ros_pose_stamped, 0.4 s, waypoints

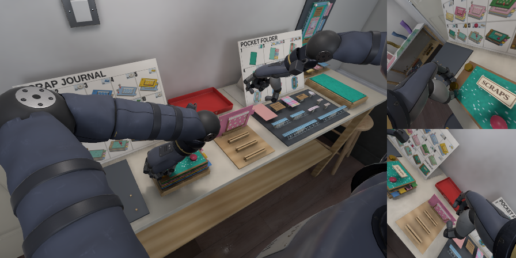R 470 -275 219, 0 0 -100, 94 35 1, 23, tips 16 20 107, 17 74 107, 6 44 74, -10 40 66, -22 39 59. L 442 84 80, 0 0 -100, -38 -92 0, 19, tips 16 -29 124, 24 -63 125, 6 -63 125, -10 -43 56, -22 -42 51. Base. Camera 106 206 598, 61 -39 -69, -50 -86 6
right_pose: {position: {x: 0.4703, y: -0.2749, z: 0.2187}, orientation: {x: 0.571, y: 0.821, z: 0.002, w: 0.001}}
right_gripper: {position: 0.0235}
right_thumb: {thumb_x: 0.0160, thumb_y: 0.0202, thumb_z: 0.1067}
right_index: {index_x: 0.0166, index_y: 0.0736, index_z: 0.1073}
right_middle: {middle_x: 0.0060, middle_y: 0.0438, middle_z: 0.0744}
right_ring: {ring_x: -0.0099, ring_y: 0.0404, ring_z: 0.0663}
right_little: {little_x: -0.0216, little_y: 0.0393, little_z: 0.0594}
left_pose: {position: {x: 0.4415, y: 0.0836, z: 0.0803}, orientation: {x: 0.981, y: -0.196, z: 0.002, w: 0.000}}
left_gripper: {position: 0.0191}
left_thumb: {thumb_x: 0.0159, thumb_y: -0.0290, thumb_z: 0.1241}
left_index: {index_x: 0.0237, index_y: -0.0633, index_z: 0.1250}
left_middle: {middle_x: 0.0064, middle_y: -0.0629, middle_z: 0.1250}
left_ring: {ring_x: -0.0098, ring_y: -0.0432, ring_z: 0.0560}
left_little: {little_x: -0.0221, little_y: -0.0415, little_z: 0.0505}
base: {forward: 0.0000, left: 0.0000, turn_left: 0.000}

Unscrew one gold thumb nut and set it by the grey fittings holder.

right_pose: {position: {x: 0.4697, y: -0.2750, z: 0.2191}, orientation: {x: 0.573, y: 0.819, z: 0.000, w: 0.001}}
right_gripper: {position: 0.0234}
right_thumb: {thumb_x: 0.0161, thumb_y: 0.0204, thumb_z: 0.1067}
right_index: {index_x: 0.0164, index_y: 0.0733, index_z: 0.1074}
right_middle: {middle_x: 0.0060, middle_y: 0.0441, middle_z: 0.0740}
right_ring: {ring_x: -0.0097, ring_y: 0.0404, ring_z: 0.0664}
right_little: {little_x: -0.0213, little_y: 0.0394, little_z: 0.0586}
left_pose: {position: {x: 0.4412, y: 0.0845, z: 0.0807}, orientation: {x: 0.839, y: -0.544, z: 0.001, w: 0.001}}
left_gripper: {position: 0.0286}
left_thumb: {thumb_x: 0.0159, thumb_y: -0.0251, thumb_z: 0.1241}
left_index: {index_x: 0.0228, index_y: -0.0688, index_z: 0.1251}
left_middle: {middle_x: 0.0064, middle_y: -0.0685, middle_z: 0.1250}
left_ring: {ring_x: -0.0100, ring_y: -0.0426, ring_z: 0.0558}
left_little: {little_x: -0.0218, little_y: -0.0416, little_z: 0.0504}
